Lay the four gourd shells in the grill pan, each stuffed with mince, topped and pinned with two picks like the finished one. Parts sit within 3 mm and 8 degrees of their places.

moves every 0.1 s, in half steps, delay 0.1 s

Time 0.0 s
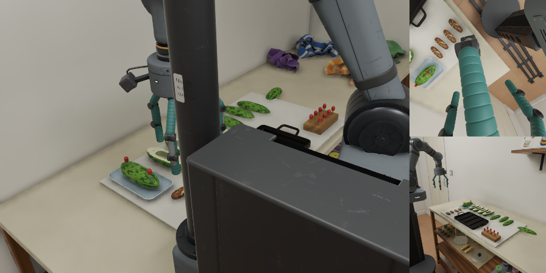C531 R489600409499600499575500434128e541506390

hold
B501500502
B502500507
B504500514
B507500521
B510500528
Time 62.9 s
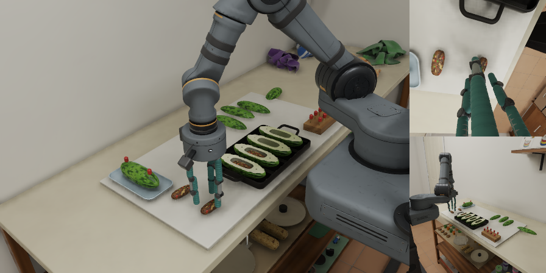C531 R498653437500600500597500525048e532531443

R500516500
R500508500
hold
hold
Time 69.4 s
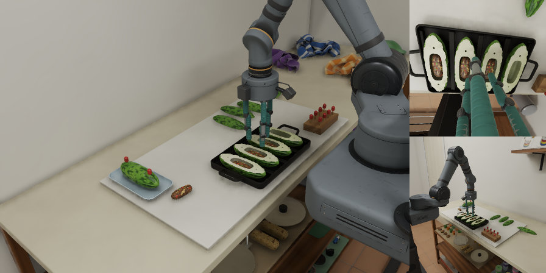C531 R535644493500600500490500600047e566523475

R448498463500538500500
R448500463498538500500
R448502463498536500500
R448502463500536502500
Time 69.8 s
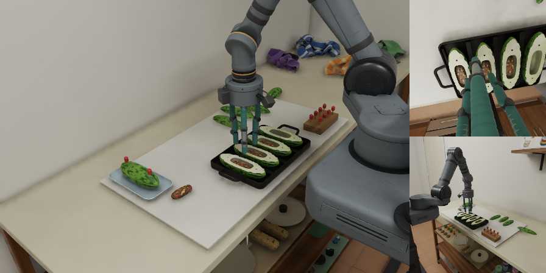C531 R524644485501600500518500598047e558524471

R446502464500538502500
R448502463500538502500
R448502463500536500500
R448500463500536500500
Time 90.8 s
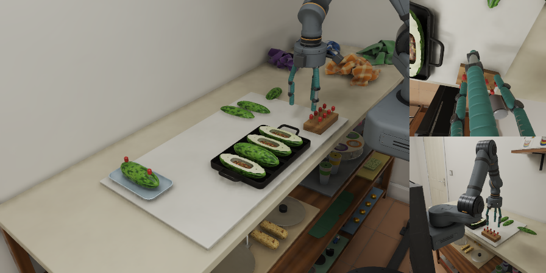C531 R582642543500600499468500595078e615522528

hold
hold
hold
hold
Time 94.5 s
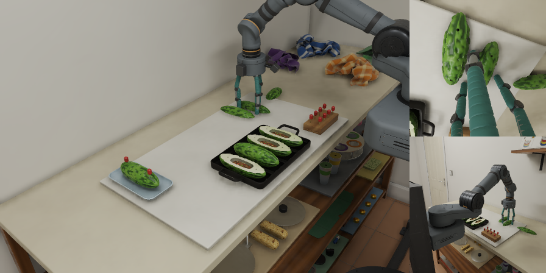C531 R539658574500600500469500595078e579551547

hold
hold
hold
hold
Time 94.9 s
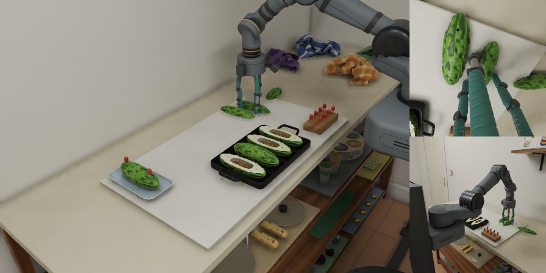C531 R539658574500600500469500595065e579551547

hold
R500500500
R500500500500500500493
hold
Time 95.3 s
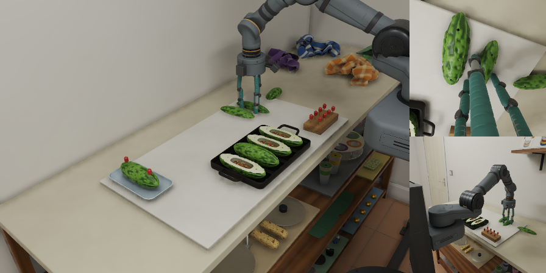C531 R539658574500600500469500595058e579551547

hold
hold
R500500500500500500509
R500500500500500500490
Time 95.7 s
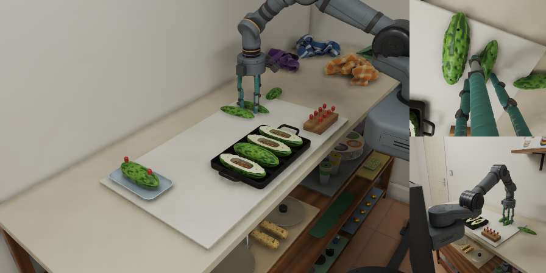C531 R539658574500600500469500595055e579551547

hold
hold
hold
R500500500500500500510
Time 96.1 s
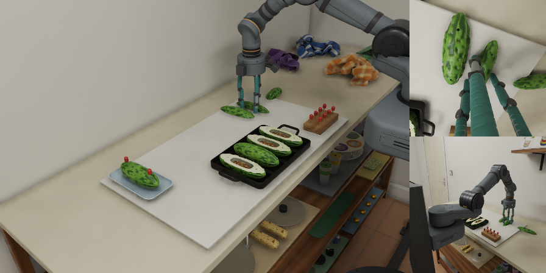C531 R539658574500600500469500595054e579551547

hold
hold
R500502500500500500497
R500500500500500500492
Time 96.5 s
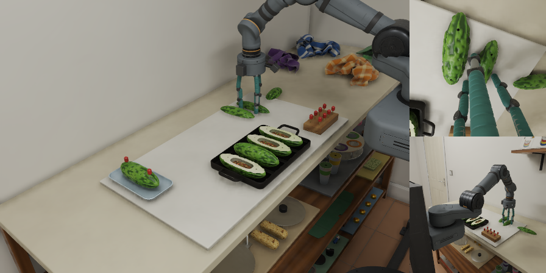C531 R539658574500600500469500595064e579551547

R500500500
hold
R500500500500500500491
hold
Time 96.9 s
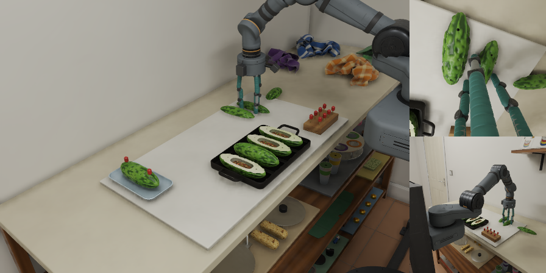C531 R539658574500600500469500595059e579551547

R500500500500500500495
hold
R500500500500500500490
hold
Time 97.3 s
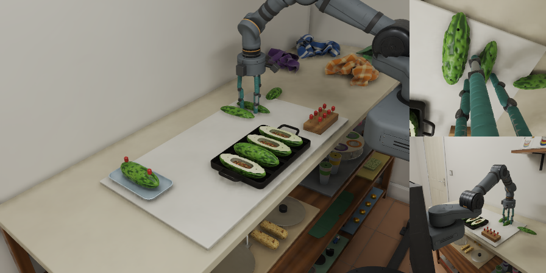C531 R539658574500600500469500595055e579551547

hold
R500500500500500500510
hold
hold
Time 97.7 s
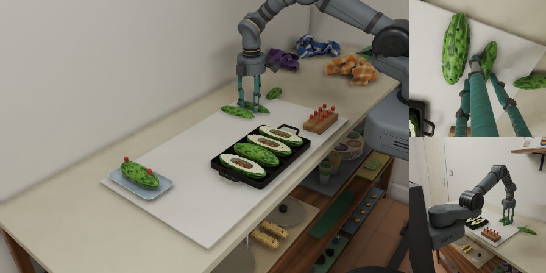C531 R539658574500600500469500595054e579551547

R500500500500500500496
hold
hold
hold
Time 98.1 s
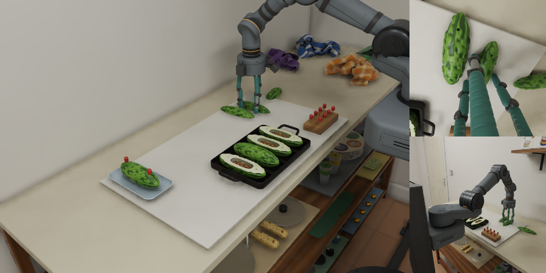C531 R539658574500600500469500595061e579551547

hold
hold
R500500500500500500495
hold
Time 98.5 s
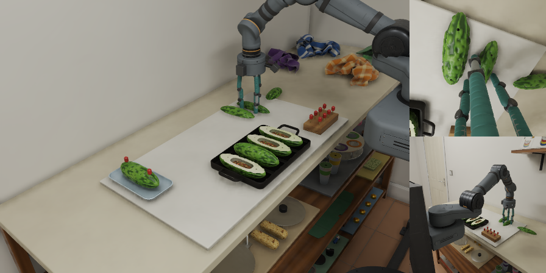C531 R539658574500600500469500595057e579551547

hold
R500500500500500500496
R500500500500500500490
R500500500500500500510
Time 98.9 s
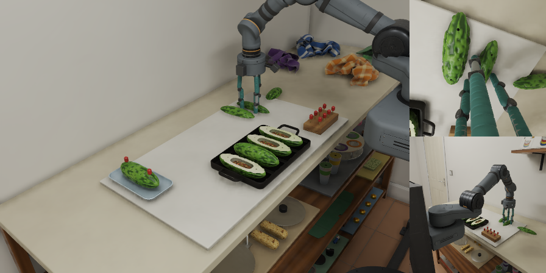C531 R539658574500600500469500595055e579551547

hold
hold
R500500500500500500497
R500500500500500500492
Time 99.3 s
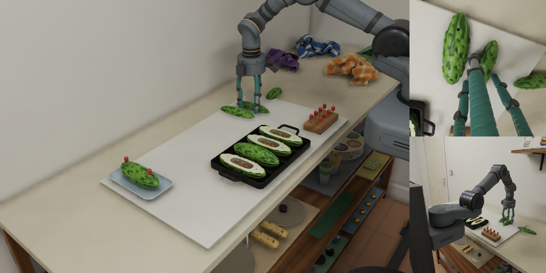C531 R539658574500600500469500595065e579551547

hold
hold
R500500500500500500491
hold
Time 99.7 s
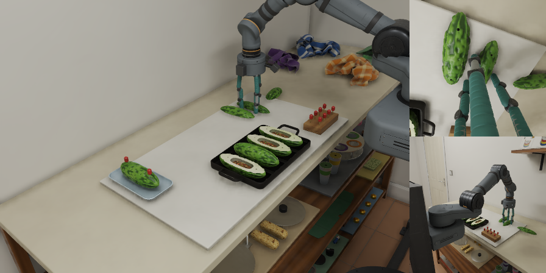C531 R539658574500600500469500595059e579551547

R500500500500500500495
hold
hold
R500500500500500500490
R500500500500500500490
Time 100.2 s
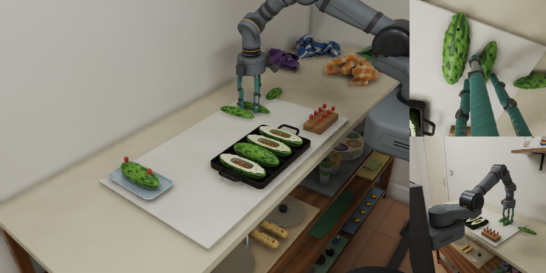C531 R539658574500600500469500595055e579551547

hold
R500500500500500500510
hold
hold
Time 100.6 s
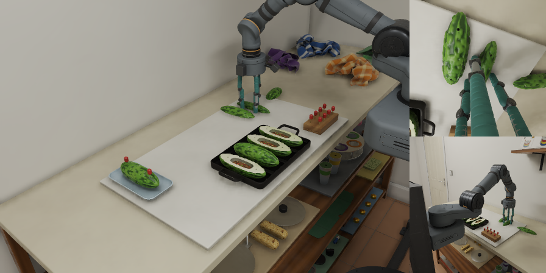C531 R539658574500600500469500595053e579551547

R500500500500500500496
hold
hold
hold
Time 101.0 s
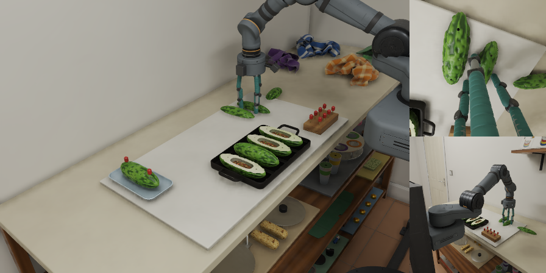C531 R539658574500600500469500595061e579551547

R500500500500500500493
hold
hold
hold
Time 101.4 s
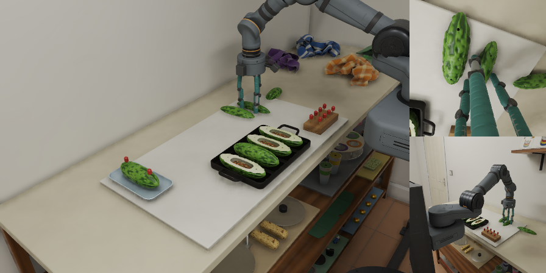C531 R539658574500600500469500595057e579551547

R500500500500500500490
hold
hold
R500500500500500500510
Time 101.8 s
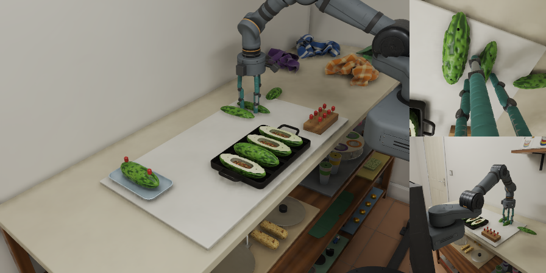C531 R539658574500600500469500595054e579551547

hold
hold
R500500500500500500497
R500500500500500500491
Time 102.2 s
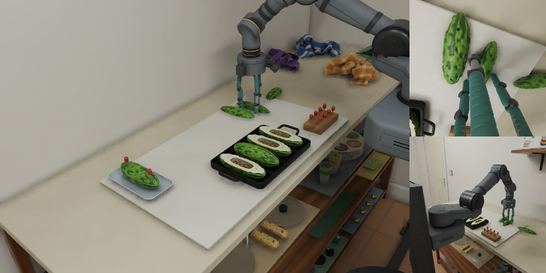C531 R539658574500600500469500595064e579551547

hold
hold
hold
R500498500
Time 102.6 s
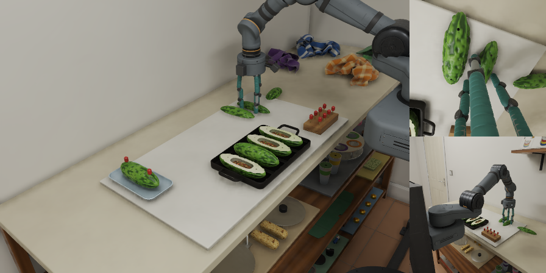C531 R539658574500600500469500595058e579551547

R500488500
R500472498
R500450490
R502434477
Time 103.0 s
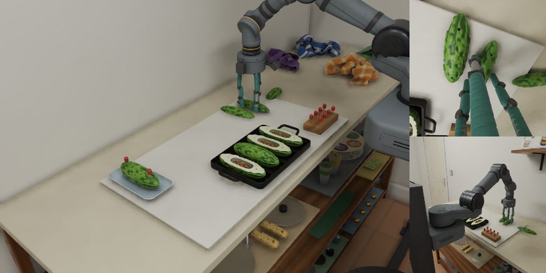C531 R539655574500600500469500595056e580549547

R504432450
R505442422
R507460403
R508474395
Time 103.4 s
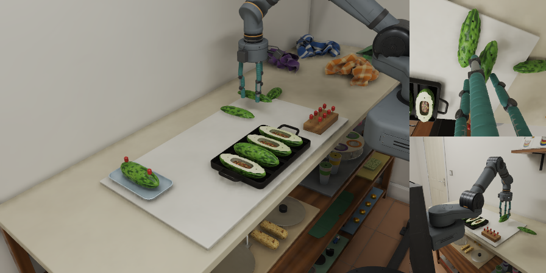C531 R539642564500600501469499595056e584538539

R508486395
R507490393
R507492391
R507492393
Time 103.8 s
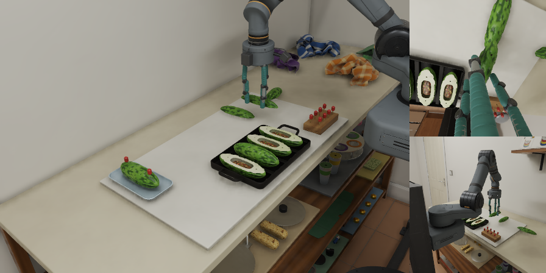C531 R541638541500600501469499595056e587530526

R507492393
R508496395
R506502407
R505510424
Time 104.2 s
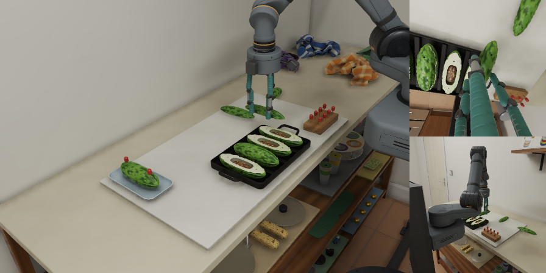C531 R543636518500600501469499595056e588525514

R504516450
R503518473
R500512490
R500504498
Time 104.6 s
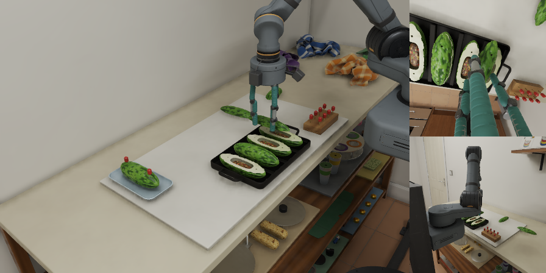C531 R544639506501600501469500595056e587525508

hold
hold
R499510484500498502500
R495522466
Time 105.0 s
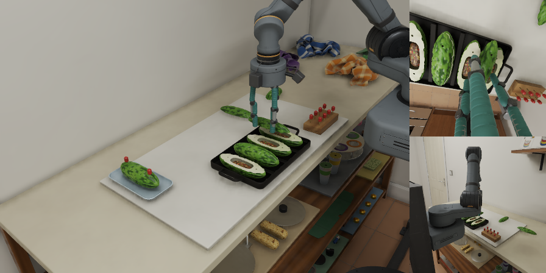C531 R544640506501600500469500595056e586526508

R495528456
R494528460
R497528476e489522488
R500526492498500500500e491518498
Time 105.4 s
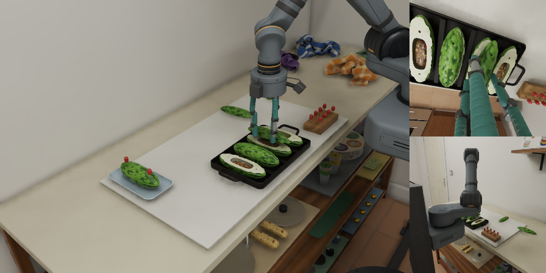C531 R543645498500600501468499595056e582528503

R502518500
R500510500
R498504500
hold
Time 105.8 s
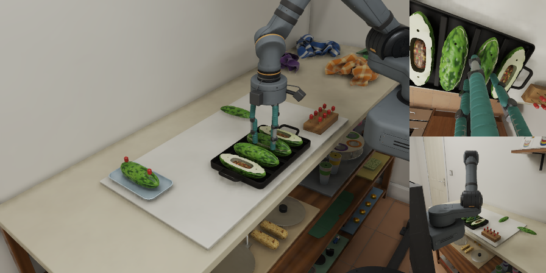C531 R543650497500600500468500595056e581531503

hold
hold
R500500500500500500521
hold
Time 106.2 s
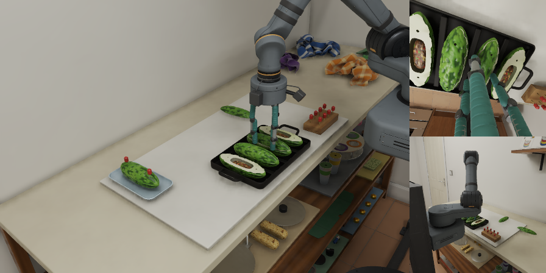C531 R543650497500600500468500595056e581531503

hold
hold
hold
hold
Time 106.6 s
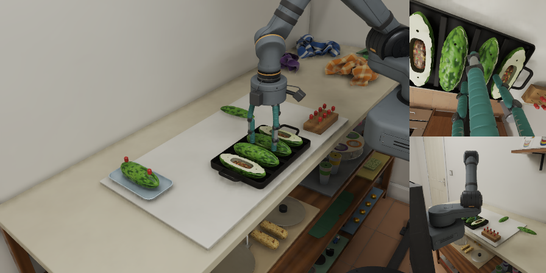C531 R543650497500600500468500595076e581531503

R500496500
R500480500
R498464502
R495452517
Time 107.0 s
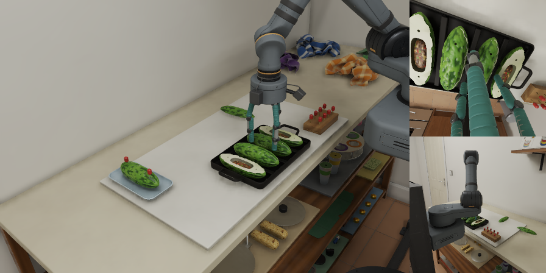C531 R543648497500600500468500595077e582530503

R491450536
R482460563500498500500
R476474584
R474488595
